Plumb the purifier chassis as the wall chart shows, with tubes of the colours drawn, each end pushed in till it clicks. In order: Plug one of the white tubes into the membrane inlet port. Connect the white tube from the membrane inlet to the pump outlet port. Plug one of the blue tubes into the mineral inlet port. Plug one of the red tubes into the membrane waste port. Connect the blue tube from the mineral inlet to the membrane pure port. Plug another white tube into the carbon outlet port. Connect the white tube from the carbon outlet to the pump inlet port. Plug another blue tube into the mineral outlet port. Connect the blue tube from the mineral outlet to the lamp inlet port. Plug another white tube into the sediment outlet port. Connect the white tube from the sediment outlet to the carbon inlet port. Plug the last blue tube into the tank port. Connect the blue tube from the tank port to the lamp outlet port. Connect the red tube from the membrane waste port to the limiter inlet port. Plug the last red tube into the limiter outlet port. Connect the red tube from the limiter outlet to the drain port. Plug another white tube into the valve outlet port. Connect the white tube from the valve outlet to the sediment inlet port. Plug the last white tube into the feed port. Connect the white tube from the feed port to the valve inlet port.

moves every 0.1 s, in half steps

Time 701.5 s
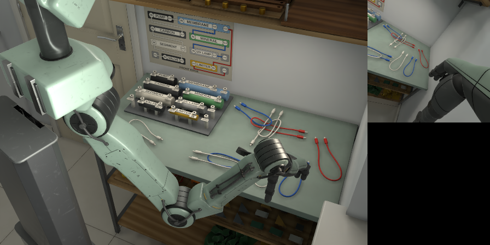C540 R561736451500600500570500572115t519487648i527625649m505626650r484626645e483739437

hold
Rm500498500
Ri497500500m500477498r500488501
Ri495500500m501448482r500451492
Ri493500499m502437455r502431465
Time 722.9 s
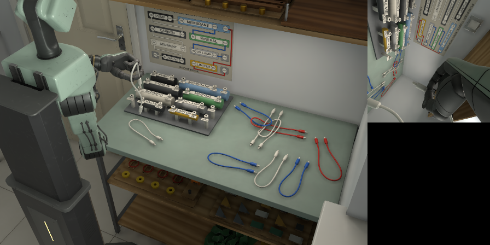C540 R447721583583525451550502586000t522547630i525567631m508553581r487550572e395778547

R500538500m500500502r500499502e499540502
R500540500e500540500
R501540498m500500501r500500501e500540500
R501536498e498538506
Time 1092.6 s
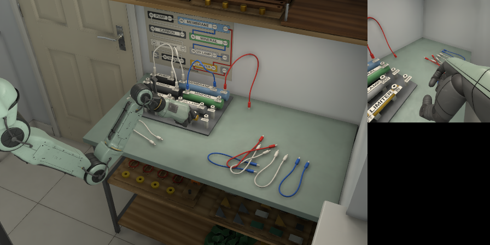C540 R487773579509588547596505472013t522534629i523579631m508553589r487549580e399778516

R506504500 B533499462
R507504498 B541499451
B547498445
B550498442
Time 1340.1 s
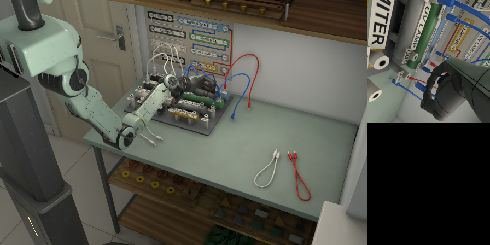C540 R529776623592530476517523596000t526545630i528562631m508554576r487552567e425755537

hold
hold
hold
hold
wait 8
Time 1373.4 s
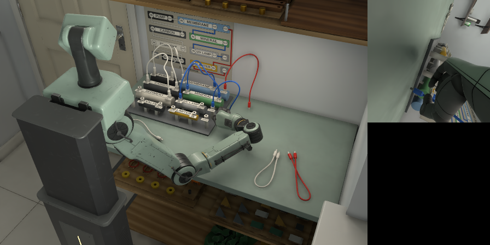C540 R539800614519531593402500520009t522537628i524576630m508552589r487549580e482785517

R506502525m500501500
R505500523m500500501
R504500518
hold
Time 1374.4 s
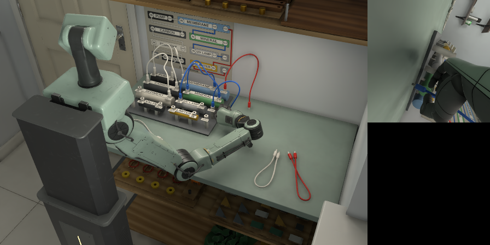C540 R540800619519531593402500520006t523538629i524574631m508553590r487549580e484782520

R501500504i501495500
Ri501495500
Rt500502500i501495500
Rt499503500i500495500
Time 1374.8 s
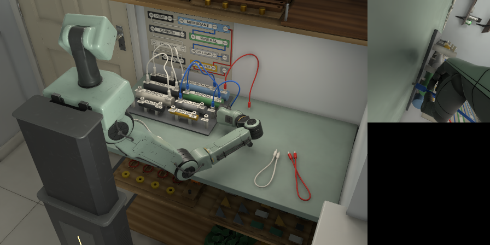C540 R540800620519531593402500520000t523541629i525568631m508552590r487549580e484782520

Rt499504500i500495500
R500498500t500504500i500495500
R501494498t500505500i501494499
R501486496t500501499i500498499
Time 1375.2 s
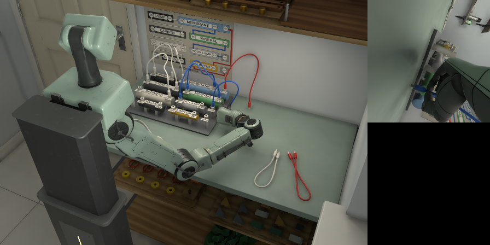C540 R540799620519531593402500520000t522543630i525565632m508552590r487549580e484782520

R500474494t501511494i502489494m500500498r500500498
R500462494500498500500t503520488i504481487m500499496r500500496
R499452491t504526483i506476482
R498442489t503525484i505478483m500500496r500500496
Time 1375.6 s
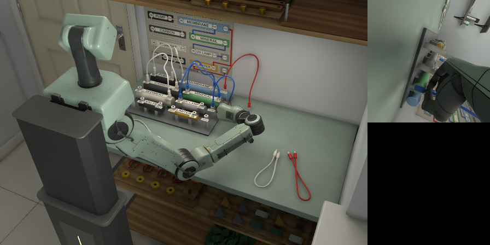C540 R540791618519531593402500520000t523545629i525562630m508552587r487549576e485782520

R492440487i505479484m500500496r500500497
R490444486500500500500t503524485m500500496r500500497
R494466492m500500496r500501497
Rm500500496r500501497
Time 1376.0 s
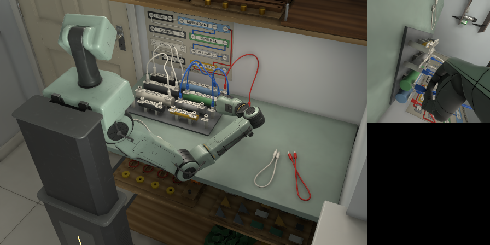C540 R538780615519531593402500520000t523546629i525562630m508552581r487549572e485782519

R500500500m500500496r500501497
Rr500501497
R499498497m500501498
R494490494498504499500m500501498r500501498
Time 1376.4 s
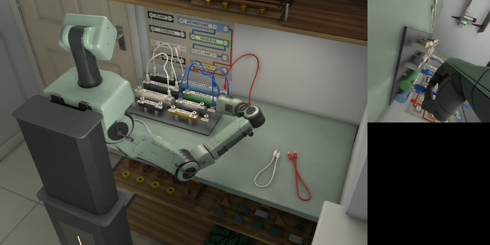C540 R538780615519531593402500520000t523546629i525562630m508552577r487551568e485782519

R487482487494506500500m500502498
R478474484492510499500
R469472481490514499500
R451474481485518499500
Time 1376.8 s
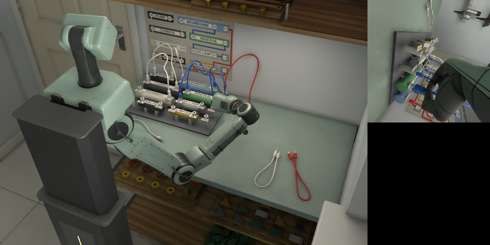C540 R534776611526537589404502527000t523546629i525562630m508554575r487551567e481785517

R439478487482522498500
R429484497480524497500
R426490506479526499500
R430494520477526499500
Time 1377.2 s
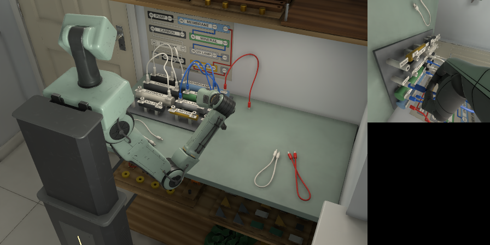C540 R520772610543549576411509544000t523546629i525562630m508554575r487551567e469791517

R438498534477526499500
R450502548479526499500
R461504558479526499500
R473506565482522498500
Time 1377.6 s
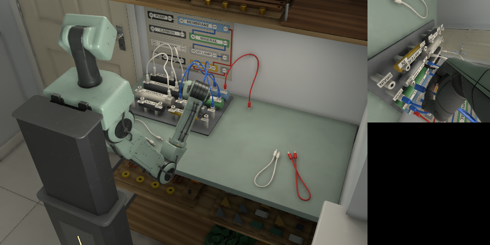C540 R510773619557560556422519559000t523546629i525562630m508554575r487551567e463790526

R489510564484518497500
R503514554488514498500
R510516544492510499500i505479485
R515516530
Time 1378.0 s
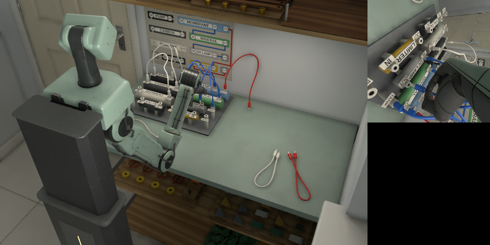C540 R509776630564564543429526566000t523546629i525562630m508554575r487551567e461786536

R514512520
R509506510
R503502503500500500500
hold
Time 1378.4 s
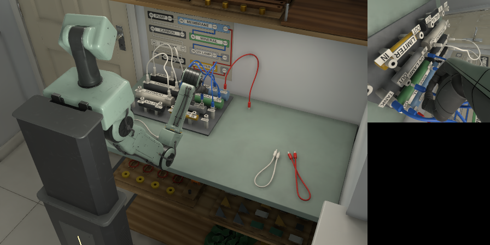C540 R511778633564564542430526566000t523546629i525562630m508554575r487551567e462786537

hold
hold
R499504496
R500510494
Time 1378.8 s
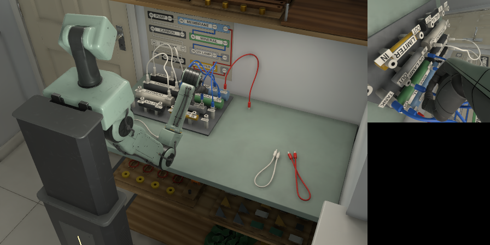C540 R511778633564564542430526566000t523546629i525562630m508554575r487551567e462786537

R502510494
R501508498
R500508500
R499506502
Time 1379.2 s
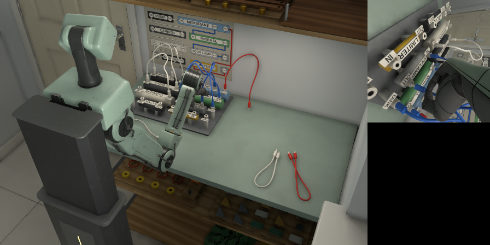C540 R511781632564564543430526566000t523546629i525562630m508554575r487551567e461787536

R501504504
R499502508
R499502508
R500502506
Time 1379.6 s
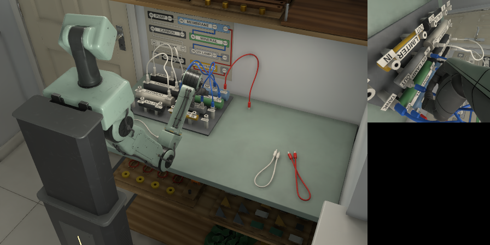C540 R511781634564564542430526566000t523546629i525562630m508554575r487551567e461787536

R501502504
R501502504
hold
R500500500
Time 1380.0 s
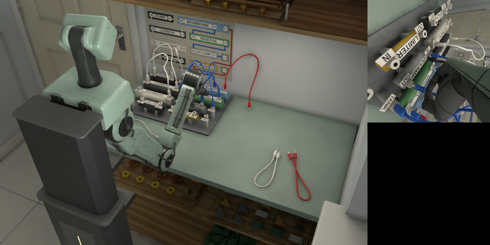C540 R511782634564564542430526566000t523546629i525562630m508554575r487551567e461786537

hold
hold
hold
hold
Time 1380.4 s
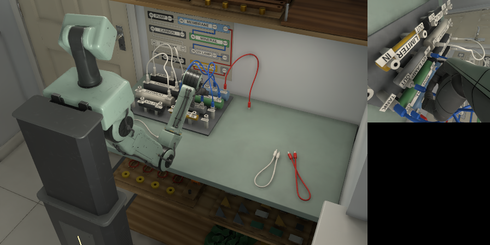C540 R511782634564564543430526566000t523546629i525562630m508554575r487551567e461786536

hold
hold
hold
hold
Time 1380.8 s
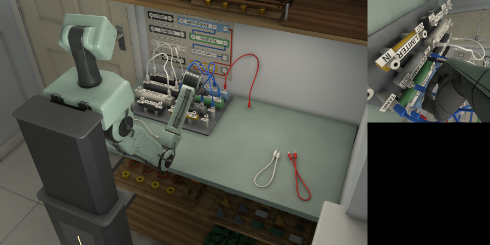C540 R511782634564564543430526566000t523546629i525562630m508554575r487551567e461786536

hold
hold
hold
hold
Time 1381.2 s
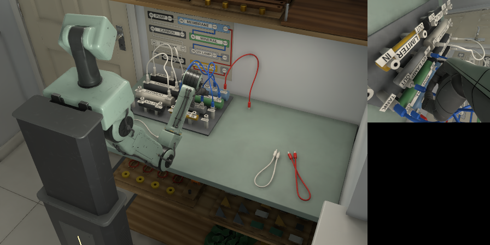C540 R511782634564564543430526566000t523546629i525562630m508554575r487551567e461786536

hold
R499500496508510496500
R499500491515520493500
R495500490520522492500
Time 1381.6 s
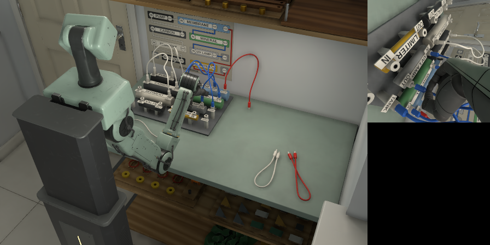C540 R512781633568560541435524573000t523546629i525562630m508554575r487551567e458789533

R497500490520522492500
R499502489520524492500
R497502490520524492500
R497502490520522492500
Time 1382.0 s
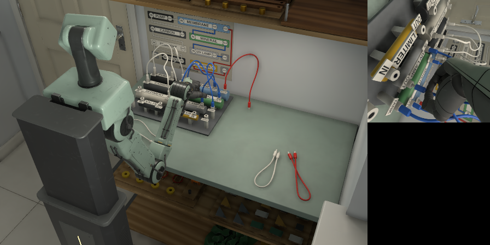C540 R512781631578551536451515586000t523546629i525562630m508554575r487551567e451794526

R497502490520522492500
R498502489520524492500
R497504490517522493500
R498504495509514499500
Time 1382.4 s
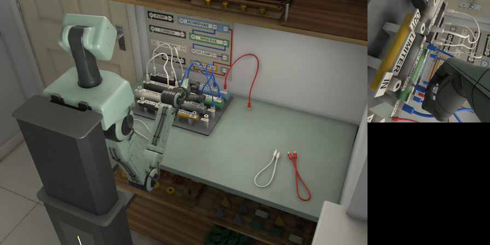C540 R512780629586542529466504594000t523546629i525562630m508554575r487551567e445797519

R499504497501504504500
hold
R502504501499500502500
hold
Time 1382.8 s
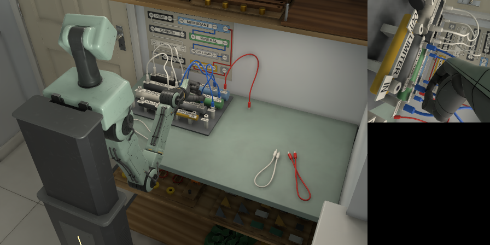C540 R511780628586544528468503595000t523546629i525562630m508554575r487551567e444797519

hold
R499508502
R499514502
R499522502
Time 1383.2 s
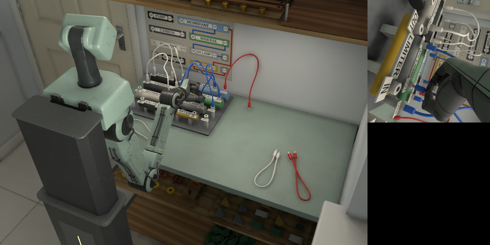C540 R511781629586543528468503595000t523546629i525562630m508554575r487551567e444797519

R499528502
R502528501
R502530501
R502532501
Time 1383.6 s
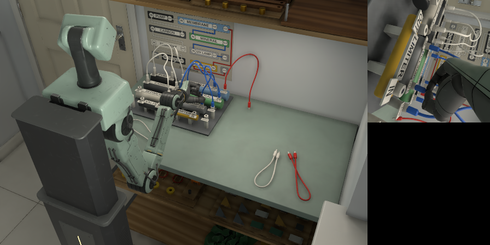C540 R512783629586543528468502595000t522546629i525562630m508554575r487551567e444797518

R498528499
R494530498
hold
R496532499
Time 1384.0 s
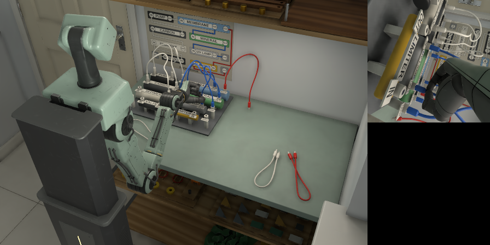C540 R511783629586542528468502595000t522546629i525562630m508554575r487551567e444797518

R498530499
R498522499
R498512499
R498506499t504524484
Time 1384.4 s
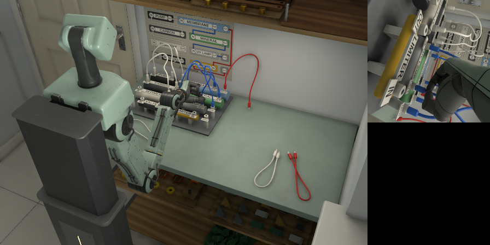C540 R511783629586544528468503595000t523546629i525562630m508554575r487551567e444797518

R498502499
hold
R499502497
hold
R501502498
hold
Rt502517489i503487490m500500502r500499503
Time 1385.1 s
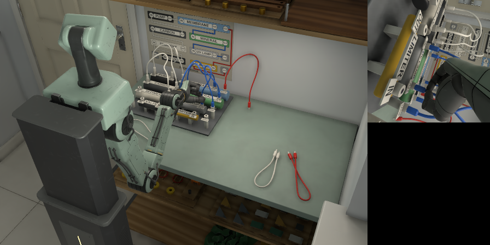C540 R511783629586544528468503595000t523546629i525562630m508554575r487551567e444797518

Rt500501496i500503497m500498507r500497507
Rt499490499i498515500m500497510r500499509
Rt500488500i498516501m500499510r500500508
Rt500489502i498513502r500500506
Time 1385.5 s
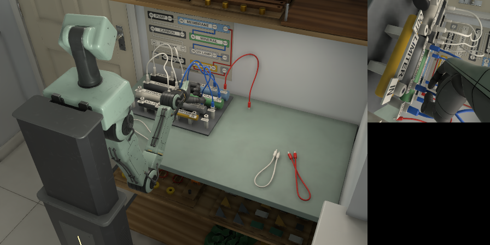C540 R512783629586544527468503595007t522538628i524575630m508551586r487549577e444797518

Rt500496501i499504501m500501504r500499503
R500500500i500499500
Rt500501500
hold
hold
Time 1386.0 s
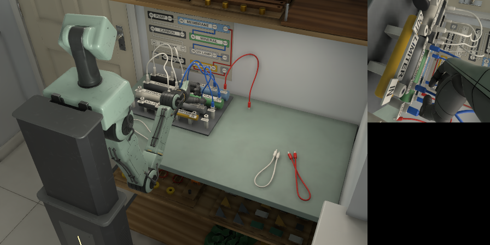C540 R511783629586544527468503595012t522534629i523578630m508552590r487548580e444797518

R494496498
R489492496
R485490495
R482488492
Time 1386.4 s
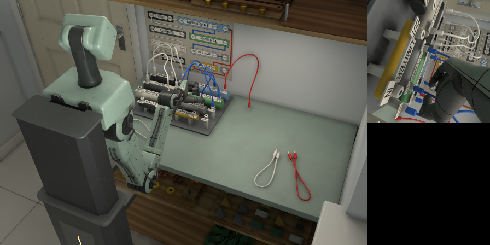C540 R509781628586544527468503595012t522534629i523578630m508552590r487548580e443797518

R478482484
R479476476499500502500
R488472468499494508500
R500472464500488513500
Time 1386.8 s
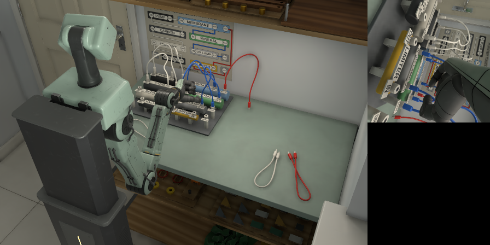C540 R505776622583547530465502594012t522534629i523578630m508552590r487548580e443798516

R516478461501484515500
R526482460501480515500
R536486462501478515500
R544490464499478515500
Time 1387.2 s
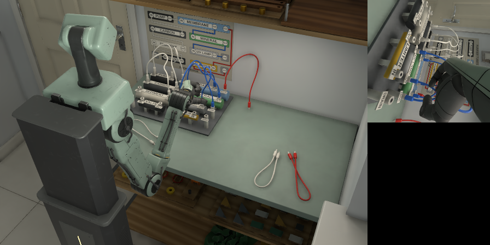C540 R510773614572555543451496587012t522534629i523578630m508552590r487548580e448798515

R554494466500476513500
R565500470501476509500
R581508475501474504500
R592516483498470499500
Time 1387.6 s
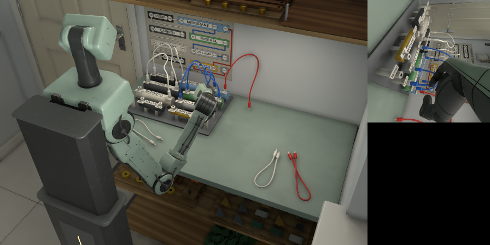C540 R525774608559558556435494575012t522534629i523578630m508552590r487548580e460795515

R597526500496472492500
R593534519494478485500
R583542537492484480500
R574546551491488476500
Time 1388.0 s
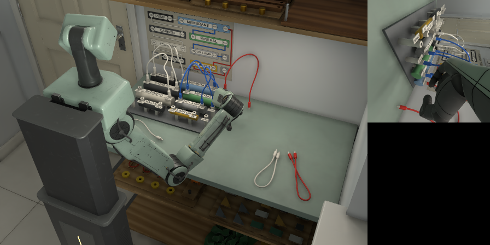C540 R545782614556554563423505563012t522534629i523578630m508552590r487548580e474788519

R564548560490492473500
R558550566490496473500
R549546567493498478500
R541542565494500485500
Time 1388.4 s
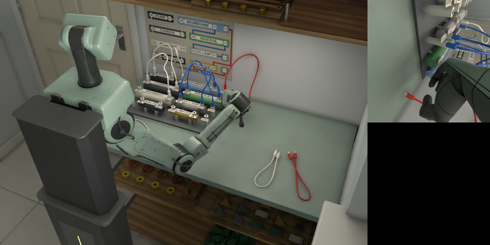C540 R557792628561548563422522559012t522534629i523578630m508552590r487548580e481782527

R532536555497500490500
R527528545
R520518534
R513512524500502500500
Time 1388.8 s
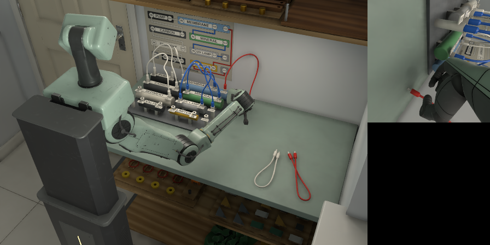C540 R563797637563547562423524559012t522534629i523578630m508552590r487548580e485776534

R507508511
hold
hold
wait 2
R508504509t500502500i500498500
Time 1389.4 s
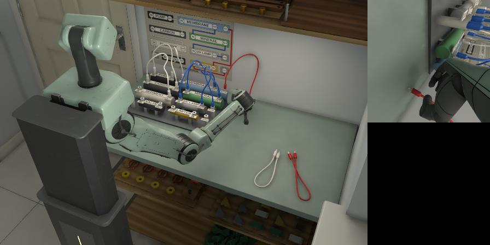C540 R564798638563547562423524559012t522534629i523578630m508552590r487548580e486775535

R516508516t501503499i501497499m500500499r500500499
R518508521t501500500i500499500m499500500r499500500
R516510520t500500499i500498500r499500500
R515508518t500505498i501494498m500500498r500500498
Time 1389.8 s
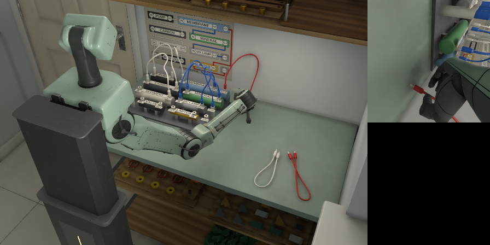C540 R568800642563547562423524560010t523535628i524576630m508552589r486548579e489770538

R511506512t499500500i500499500m501500500r501500500
R506502506t500500501i500502501m500500501
hold
Rr500500501
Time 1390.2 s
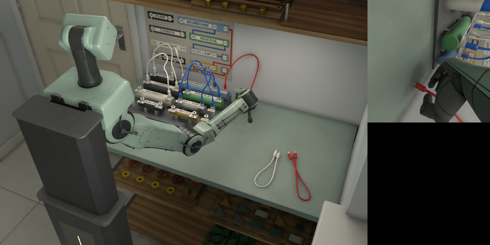C540 R569801644563547562423524560008t522537628i524576631m508552589r487548579e491768539

hold
Rt500501500i500498500
R501502503t500504500i500495500
R503502503i500495500
R503500503i501495500
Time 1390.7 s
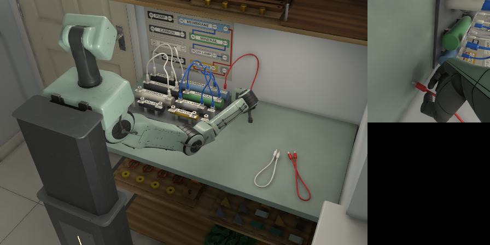C540 R570801644563547562423525559002t523540629i524571631m508552590r487548580e491768539

Rt500502500i501495500
Rt500502500i501495500
Rt499503500i500495500
Rt500504500i500495500
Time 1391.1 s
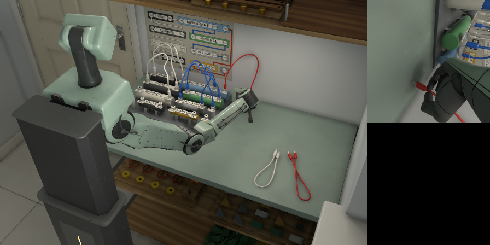C540 R570801644563547562423524559000t522542629i525566631m508552590r487548580e491768540

Rt500504500i501495499
R498494499t500505499i501494498
R499484497t500506497i501494497r500500499
R498472495t501515492i502486491m500500497r500500497
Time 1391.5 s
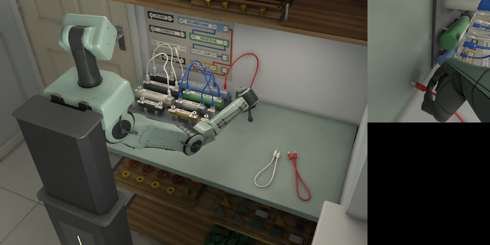C540 R569799644563547562423525559000t523544629i525564632m508552589r487548579e491768539

R495464490t503523486i505478484m500500496r500500496
R491452484t503524485i504477483m500500496r500500496
R489440477t502522486i503479485m500500496r500500497
R487436470t503524485i505478484m500500496r500500497
